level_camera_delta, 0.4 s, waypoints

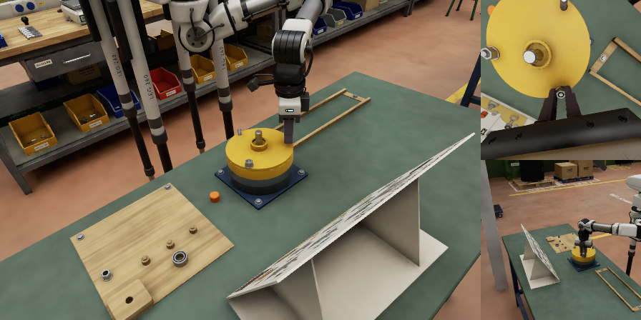R 83 478 674, 0 100 0, 10 0 100, 16. Base. Camera 591, -5 63 78, 100 8 0

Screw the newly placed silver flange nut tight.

R500502500499611501491 B500500500
